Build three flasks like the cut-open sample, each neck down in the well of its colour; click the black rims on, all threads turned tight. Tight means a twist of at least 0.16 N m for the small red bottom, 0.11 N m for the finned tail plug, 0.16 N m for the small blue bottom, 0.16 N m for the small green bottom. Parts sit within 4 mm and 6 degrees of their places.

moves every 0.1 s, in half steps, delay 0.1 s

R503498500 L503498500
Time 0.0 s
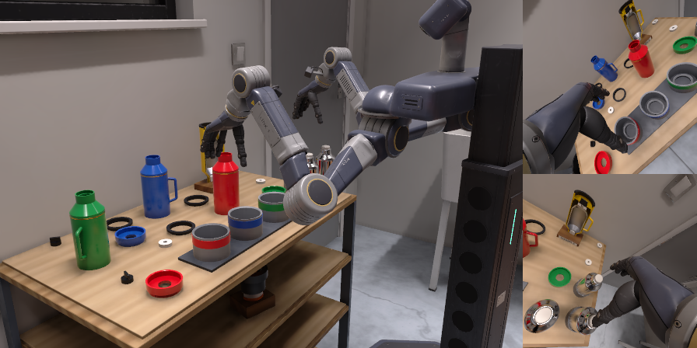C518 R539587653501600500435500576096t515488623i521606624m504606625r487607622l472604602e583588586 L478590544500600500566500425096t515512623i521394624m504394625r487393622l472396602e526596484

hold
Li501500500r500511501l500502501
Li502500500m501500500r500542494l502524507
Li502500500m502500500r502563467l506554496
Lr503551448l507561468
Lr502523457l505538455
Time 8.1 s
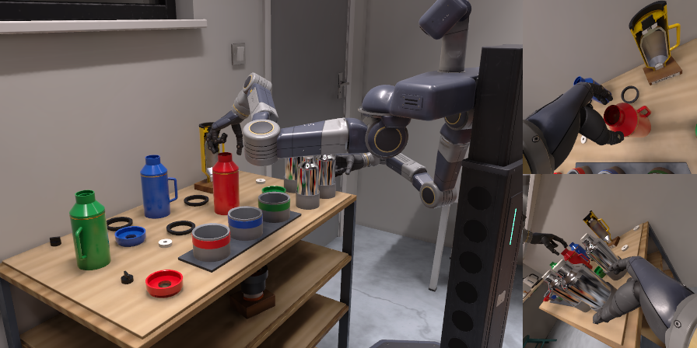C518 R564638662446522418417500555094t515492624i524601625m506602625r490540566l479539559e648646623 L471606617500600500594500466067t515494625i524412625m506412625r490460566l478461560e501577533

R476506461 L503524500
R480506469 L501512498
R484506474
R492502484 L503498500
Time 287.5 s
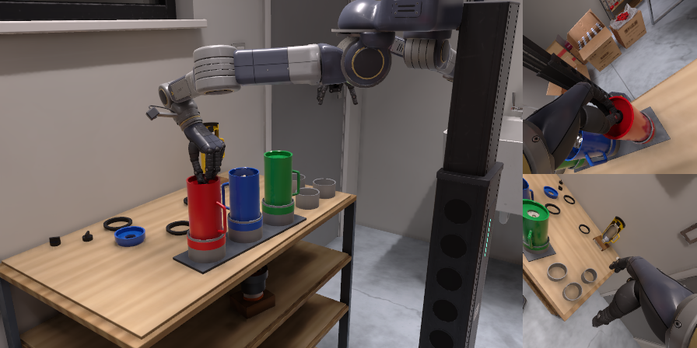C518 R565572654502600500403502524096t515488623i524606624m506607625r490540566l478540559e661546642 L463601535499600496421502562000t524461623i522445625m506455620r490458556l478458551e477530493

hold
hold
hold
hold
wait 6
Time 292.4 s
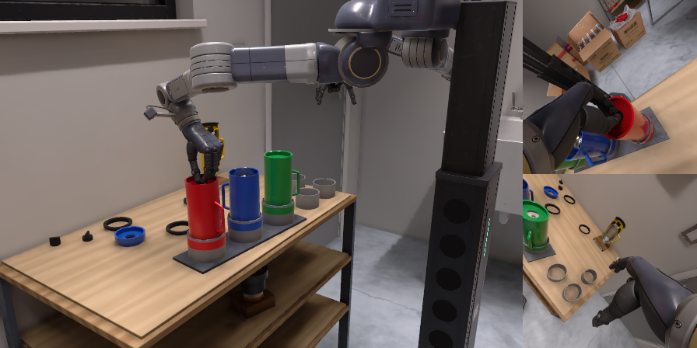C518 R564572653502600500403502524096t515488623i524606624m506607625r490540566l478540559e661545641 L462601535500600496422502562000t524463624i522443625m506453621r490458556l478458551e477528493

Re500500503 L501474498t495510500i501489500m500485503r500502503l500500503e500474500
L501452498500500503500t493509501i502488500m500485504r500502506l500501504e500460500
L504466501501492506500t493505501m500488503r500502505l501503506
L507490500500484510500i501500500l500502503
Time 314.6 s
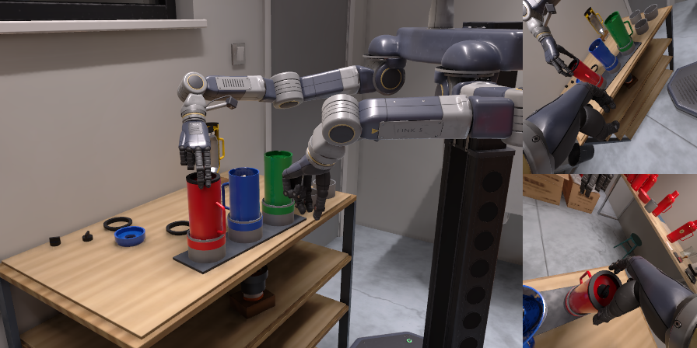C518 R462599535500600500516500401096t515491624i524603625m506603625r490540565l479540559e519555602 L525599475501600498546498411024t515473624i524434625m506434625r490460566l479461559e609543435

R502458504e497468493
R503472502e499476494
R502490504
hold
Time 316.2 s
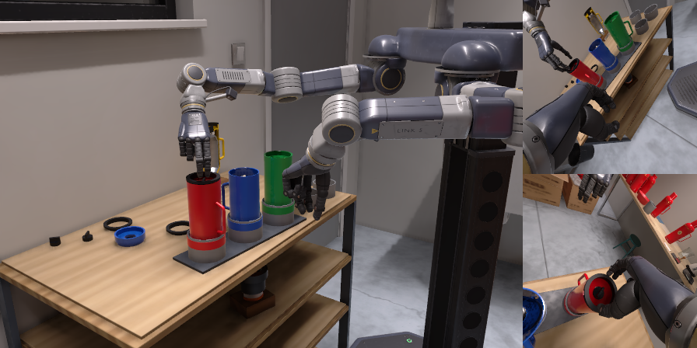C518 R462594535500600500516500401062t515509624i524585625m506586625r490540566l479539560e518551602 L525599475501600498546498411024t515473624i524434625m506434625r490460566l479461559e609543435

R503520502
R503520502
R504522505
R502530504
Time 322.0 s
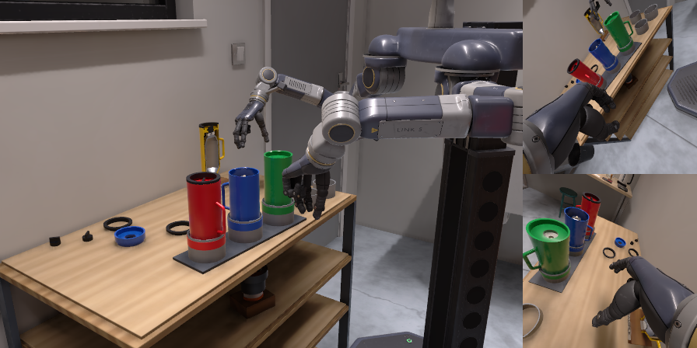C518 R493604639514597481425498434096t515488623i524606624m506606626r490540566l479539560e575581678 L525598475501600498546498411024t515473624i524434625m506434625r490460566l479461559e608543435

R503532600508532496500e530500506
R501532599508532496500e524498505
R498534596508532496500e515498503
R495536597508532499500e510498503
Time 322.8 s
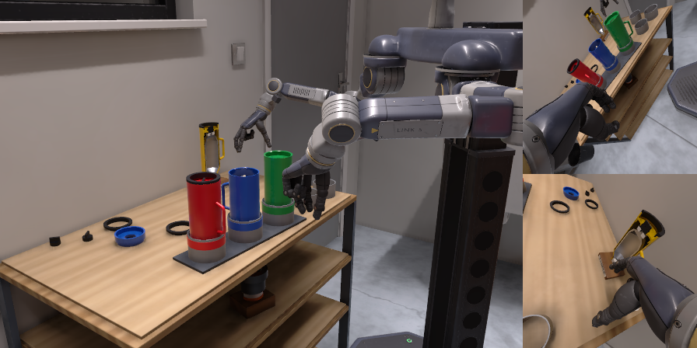C518 R491621684511598485403507477096t515488623i524606624m506606626r490540566l479539560e583581679 L525599475501600498546498411024t515473624i524434625m506434625r490460566l479461559e608543435

R475546587512530504500e476500495
R470548584511530505500e469498495
R464552578513530506500
R462554571514528508500
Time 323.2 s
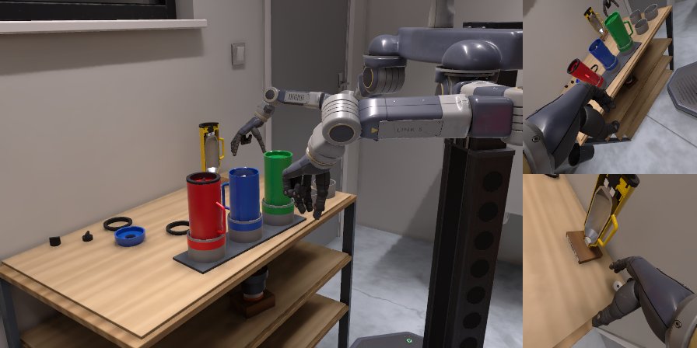C518 R485631704506599491400506502096t515488623i524606624m506606626r490540566l479539560e578581679 L525598475501600498546498411024t515473624i524434625m506434625r490460566l479461559e608543435

R466556554513524506500
R475552536510520507500
R487530515507512505500
R496508502
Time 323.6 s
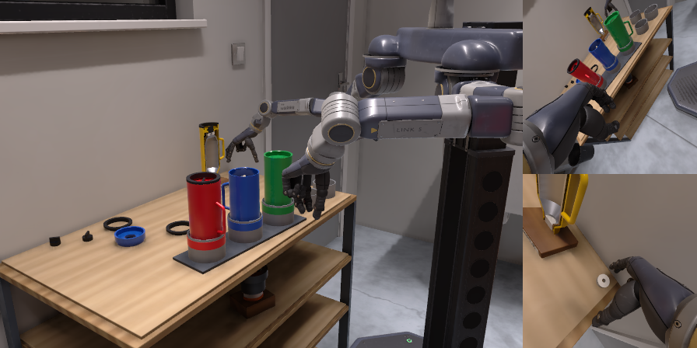C518 R478644717501600499402502521096t515488623i524606624m506606626r490540566l479539560e569582675 L525598475501600498546498411024t515473624i524434625m506434625r490460566l479461559e608543435

hold
hold
hold
hold
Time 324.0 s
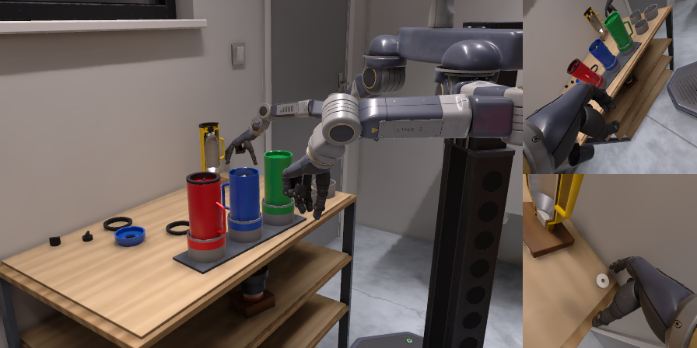C518 R478645718501600500403501523096t515488623i524606624m506606626r490540566l479539560e569583675 L525598475501600498546498411024t515473624i524434625m506434625r490460566l479461559e608543435

R500498497
R499496494
hold
R501498498
hold
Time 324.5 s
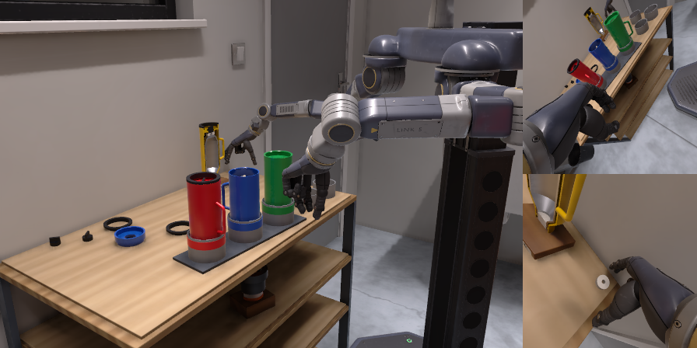C518 R477645717501600500403501523096t515488623i524606624m506606626r490540566l479539560e569583675 L525598475501600498546498411024t515473624i524434625m506434625r490460566l479461559e608543435

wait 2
R503498500
hold
R503506500
R503524500
R501538498
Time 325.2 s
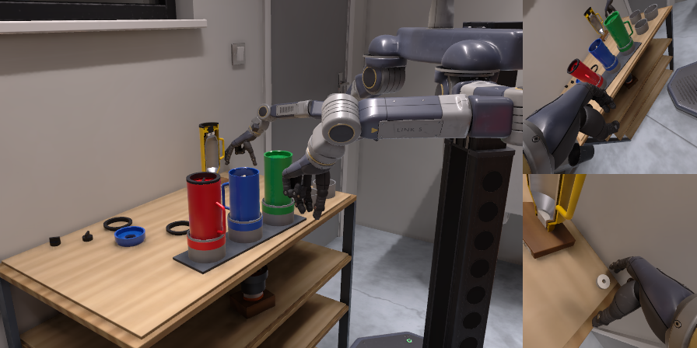C518 R477646717500600500403500522096t515488623i524606624m506606626r490540566l479539560e569583675 L525598475501600498546498411024t515473624i524434625m506434625r490460566l479461559e608543435

R501536498
R501524498
R503510500
R503502500
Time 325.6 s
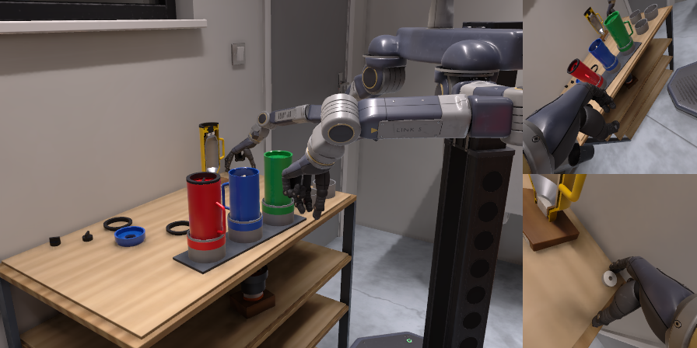C518 R477653717501600500403501522096t515488623i524606624m506606626r490540566l479539560e566585672 L525598475501600498546498411024t515473624i524434625m506434625r490460566l479461559e608543435

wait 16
Rt500510501i500492501m500495499
hold
Rt500509501i500493501m500495500
Rt500507500i500495500m500494500
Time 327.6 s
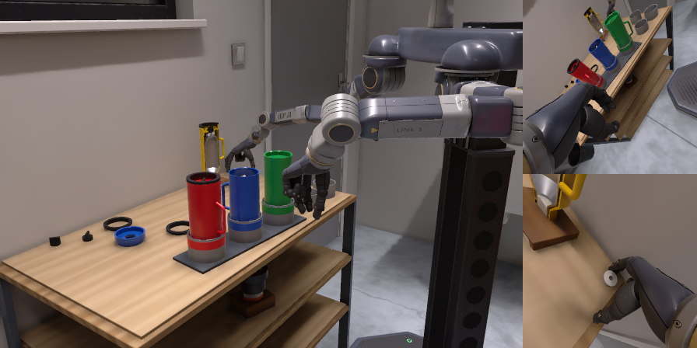C518 R477653717501600500403500522090t515496624i524599625m506602625r490540566l479539560e566585672 L525598475501600498546498411024t515473624i524434625m506434625r490460566l479461559e608543435

Rt500507500i500495500m500494500
Rt500506500i500496500m500495500
Rt500507500i500495500m500494500
Rt500507500i500495500m500494500
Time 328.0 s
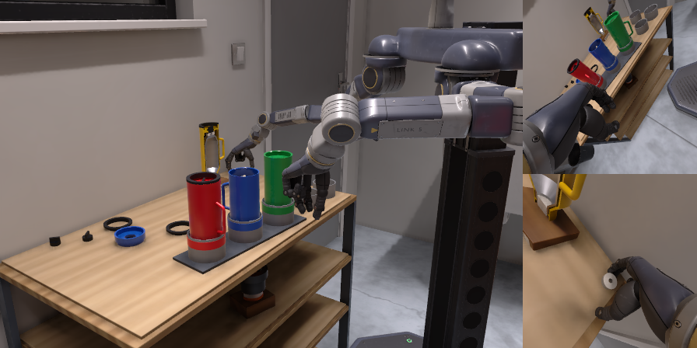C518 R477653717501600500403501522077t515503624i524593625m506596625r490540566l479539560e566585672 L525598475501600498546498411024t515473624i524434625m506434625r490460566l479461559e608543435

Rt500506500i500495500m500495500
Rt500505500i500495500m500495500
Rt500505500i500495500m500495500
Ri500495500m500495500
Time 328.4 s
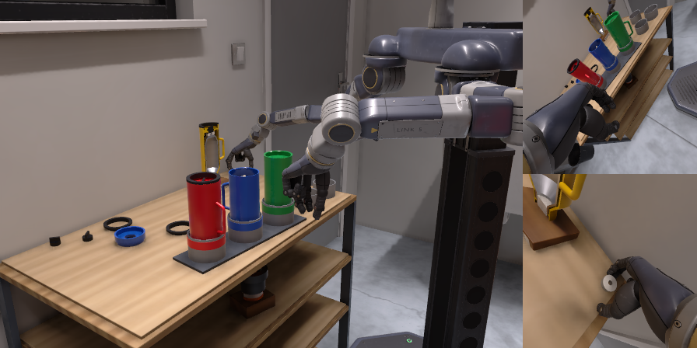C518 R477653717501600500403501522062t515511624i524587625m506589625r490540566l479539560e566585672 L525598475501600498546498411024t515473624i524434625m506434625r490460566l479461559e608543435

Rt500504500i500495500m500495500
Rt500503500i500495500m500495500
Rt500503500i500495500m500495500
Rt500503500i500495500m500495500
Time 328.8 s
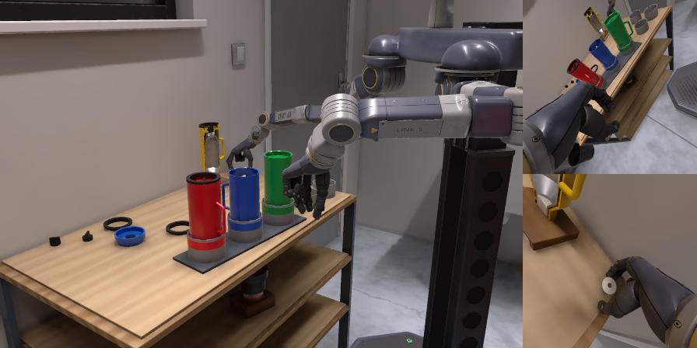C518 R477653717501600500403501522051t515516624i524581625m506583625r490540566l479539560e566585672 L525598475501600498546498411024t515473624i524434625m506434625r490460566l479461559e608543435

Rt500503500i500495500m500495500
Rt500503500i500495500m500495500
Rt500503500i500495500m500495500
Rt500503500i500495500m500495500
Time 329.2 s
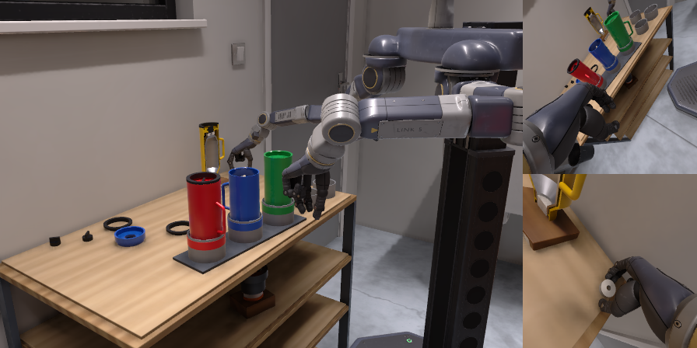C518 R477653717501600500403500522042t515519624i524575625m506577625r490540566l479539560e566585672 L525598475501600498546498411024t515473624i524434625m506434625r490460566l479461559e608543435

Rt500503500i500495500m500495500
Rt500503500i500495500m500495500
Rt500500501i500494500m500495500
Rt500501500i500498500m500499500l500500499
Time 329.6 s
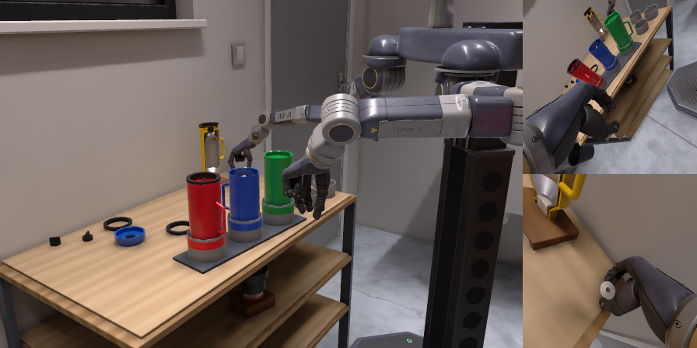C518 R477653717500600500403500522034t515521624i524569626m506571625r490540566l479539560e566585672 L525598475501600498546498411024t515473624i524434625m506434625r490460566l479461559e608543435

Rt500508498i499498499m500498499r500501499l500500498
Rt501515496i499496498m500497498r500500497l500500497
Rt501515497i499494498m500495498l501500497
Ri499492498m500493498r500500497
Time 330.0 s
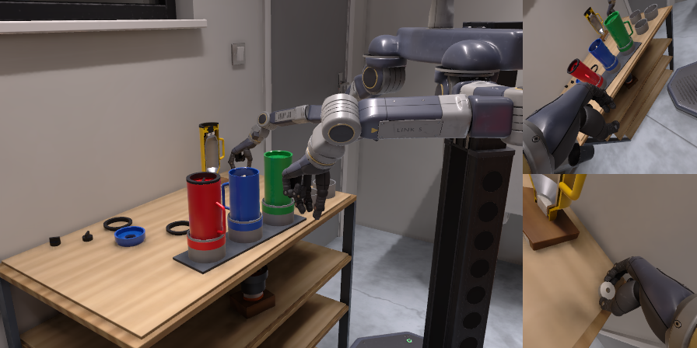C518 R477653717501600500403501522032t515523624i523568625m506571625r490540565l479539558e566585672 L525598475501600498546498411024t515473624i524434625m506434625r490460566l479461559e608543435

Rr500500497l501501497
hold
R502478497r500500497l500500498
R504444491500500503500t501514497r499500497l500500498e532490520
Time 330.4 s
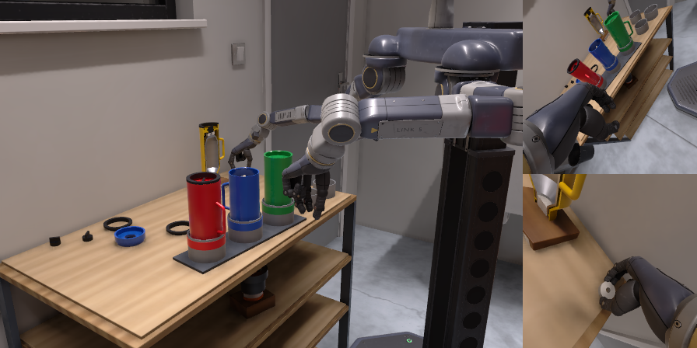C518 R477653717501600500403501522031t515523624i523568625m506570625r491540561l479540555e566585672 L525598475501600498546498411024t515473624i524434625m506434625r490460566l479461559e608543435

R511420478499498504500
R519414459499496504500
R522418442501496506500r500501498l500501498
R524428429500494507500e559504510
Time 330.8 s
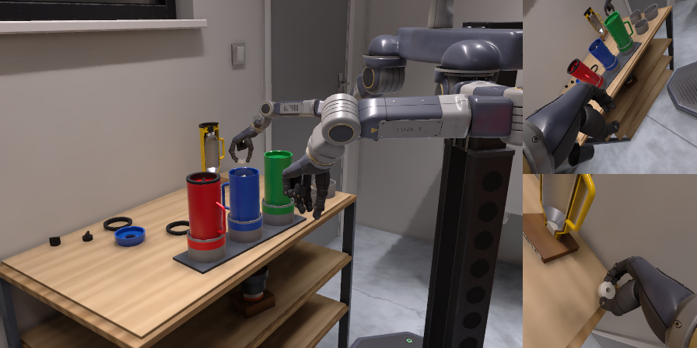C518 R478641714498600500402498522031t515523624i523568625m506570625r490540558l479540553e576584676 L525598475501600498546498411024t515473624i524434625m506434625r490460566l479461559e608543435

R522436420500494507500
R523442416498494506500r500502499l500501499
R522448410498492506500
R522452407499490509500e532512493
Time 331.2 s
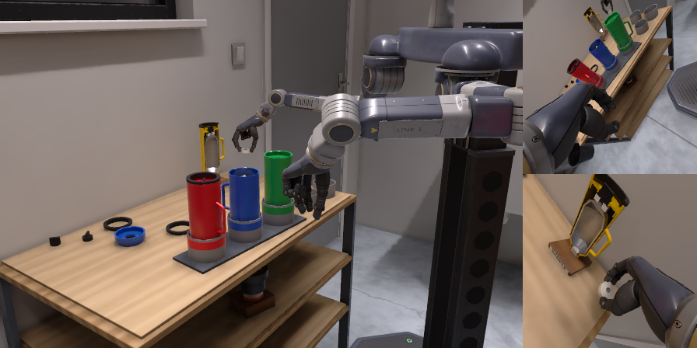C518 R483625698493600501402493518031t515523624i523568625m506570625r490541556l478541551e589586677 L525598475501600498546498411024t515473624i524434625m506434625r490460566l479461559e608543435

R520458406499490509500e526510494
R518460405500492507500e517512493
R517462404500492507500e509512491
R515466403501490508500e503510492
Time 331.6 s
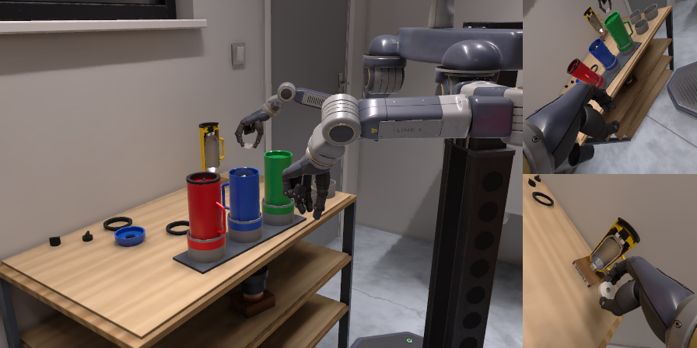C518 R487614675486599500402486511031t515523624i523568625m506570625r490542556l478542551e595589675 L525598475501600498546498411024t515473624i524434625m506434625r490460566l479461559e608543435

R512468403503490507500
R512470403501490506500
R511472402499488504500
R509472401500488503500e466500500
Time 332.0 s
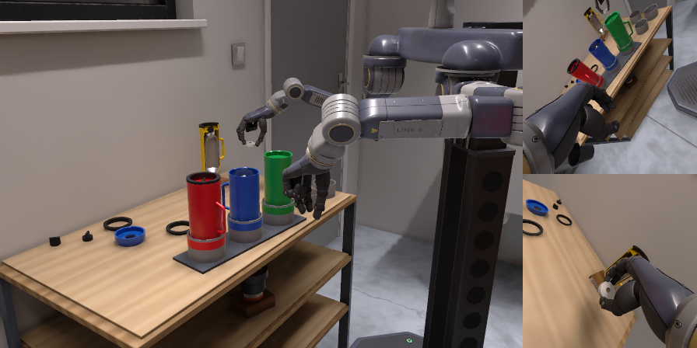C518 R489608655481598501402481505031t515523624i523568625m506570625r490542556l478542551e594592674 L525598475501600498546498411024t515473624i524434625m506434625r490460566l479461559e608543435

R509474401503490502500e454494502
R507476400502490501500e444494499
R505478400500490500500e432492496
R502480401501488498500e421488490
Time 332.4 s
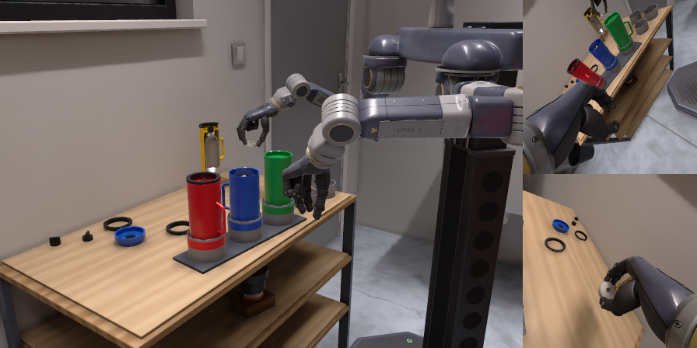C518 R491601630479598500402479495031t515523624i523568625m506570625r490542556l478542551e585591673 L525598475501600498546498411024t515473624i524434625m506434625r490460566l479461559e608543435

R502480401501488498500e411482484
R501482398502490497500e403478478
R500484400502490494500e397474466
R497486400502490494500e399472455
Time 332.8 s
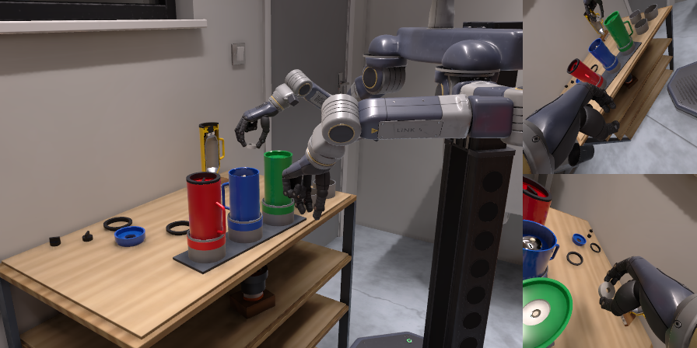C518 R491597608480598500403481487031t515523624i523568625m506570625r490542556l478542551e565588670 L525599475501600498546498411024t515473624i524434625m506434625r490460566l479461559e608543435

R496488399500490493500e403472443
R494490398500490490500e407470434
R494494398501490488500e416470428
R491500398502490487500e427474423
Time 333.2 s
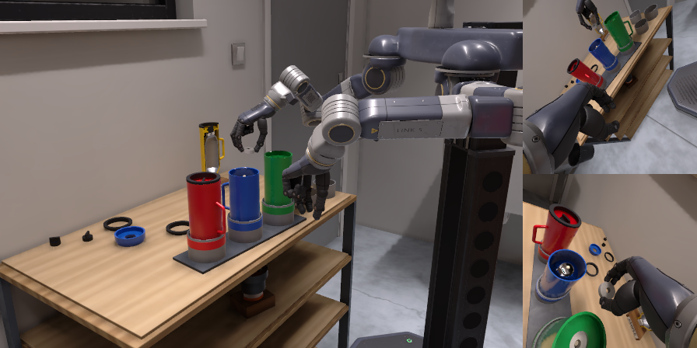C518 R489595585487599500403487479031t515523624i523568625m506570625r490542556l478542551e543581658 L525599475501600498546498411024t515473624i524434625m506434625r490460566l479461559e608543435

R490510410500490486500e445482429
R493524431499492487500
R496524458499494492500
hold
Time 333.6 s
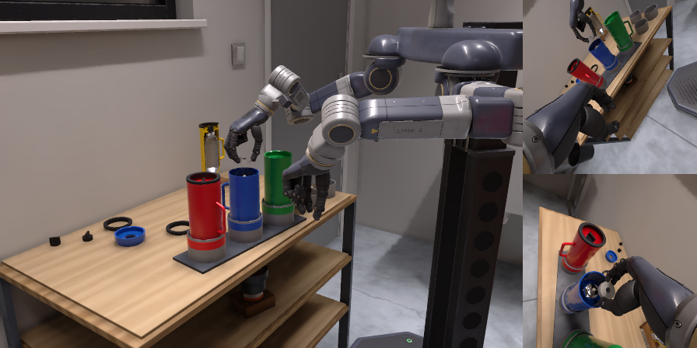C518 R487597565498600500404498473031t515523624i523568625m506570625r490542556l478542551e531577643 L525599475501600498546498411024t515473624i524434625m506434625r490460566l479461559e608543435

R502500501
hold
hold
R502500501
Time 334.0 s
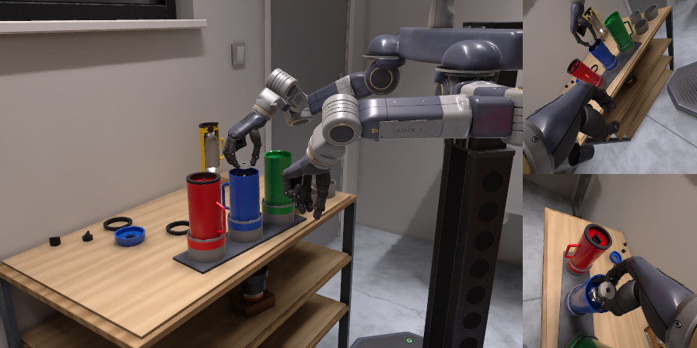C518 R487599563499600500404499471031t515523624i523568625m506570625r490542556l478542551e530578642 L525598475501600498546498411024t515473624i524434625m506434625r490460566l479461559e608543435

hold
R502500504
hold
hold
hold
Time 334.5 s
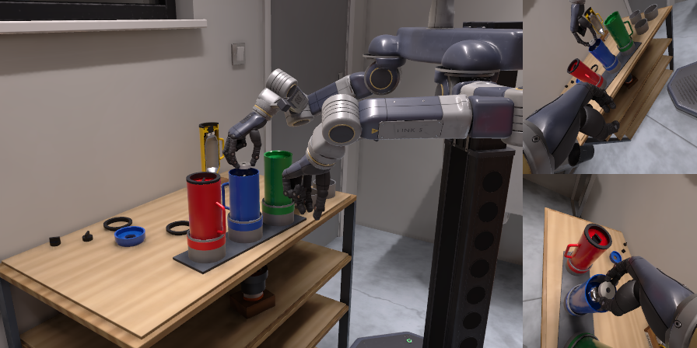C518 R487599563499600500404499471031t515523624i523568625m506570625r490542556l478542551e530578642 L525599475501600498546498411024t515473624i524434625m506434625r490460566l479461559e608543435

R501514498
R501528498
R501528498
R502522501
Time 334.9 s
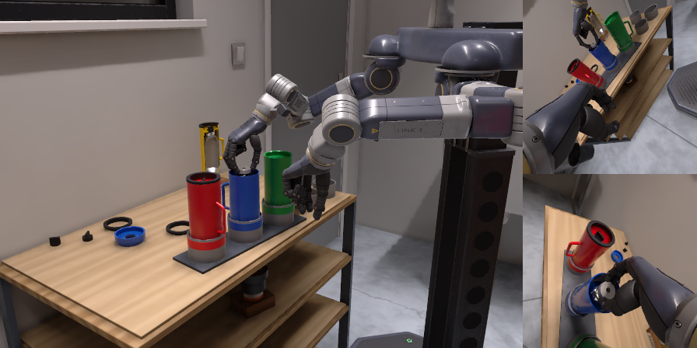C518 R487603562499600500404499471031t515523624i523568625m506570625r490542556l478542551e531580642 L525599475501600498546498411024t515473624i524434625m506434625r490460566l479461559e608543435

R500516503
R500510503
R502506501
Ri500494499r499501500
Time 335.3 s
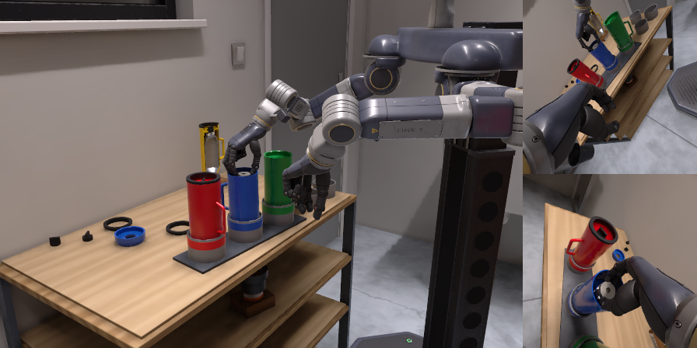C518 R487606562499600500404499471031t515523624i523568625m506570625r490542556l478542551e533582642 L525598475501600498546498411024t515473624i524434625m506434625r490460566l479461559e608543435

hold
hold
Le498520499
Re500498500 Le497552500
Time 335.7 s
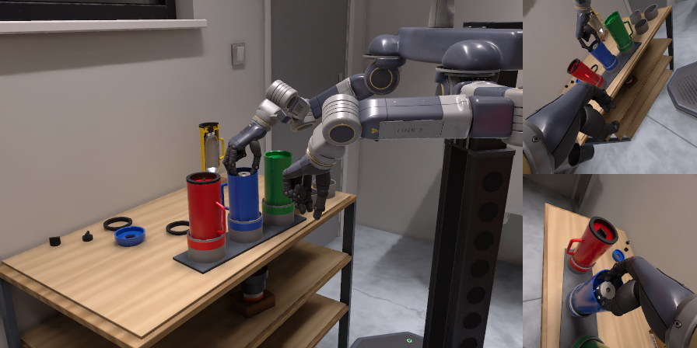C518 R487606562499600500404499471031t515523624i524568625m506570625r489543556l478542551e533582642 L525599475501600498546498411024t515473624i524434625m506434625r490460566l479461559e608543435

Le496576502
Le490584507
Le486582512
Le483580517
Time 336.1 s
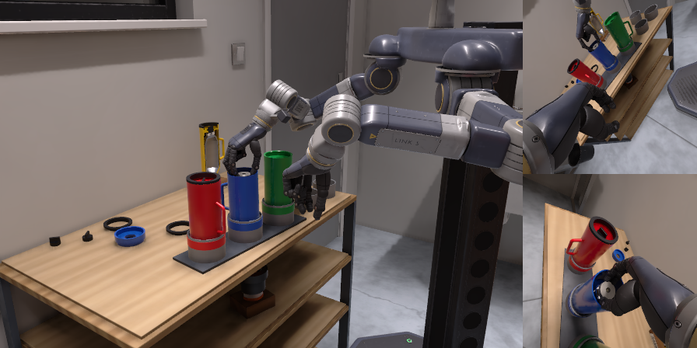C518 R487606562499600500404499471031t515523624i524568625m506570625r489543556l478542551e533582642 L525598475501600499546498411024t515473624i524434625m506434625r490460566l479461559e608557435

Le477578523
Le473574528
Le471568531
Le467564536
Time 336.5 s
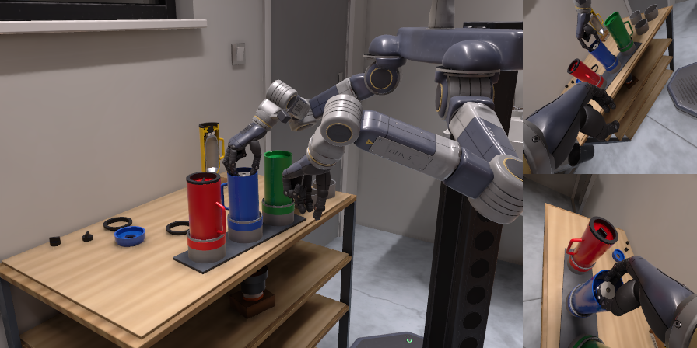C518 R487606562499600500404499471031t515523624i524568625m506570625r489543556l478542551e533582642 L525598475501600499546498411024t515473624i524434625m506434625r490460566l479461559e604575440

Le466558537
hold
hold
hold
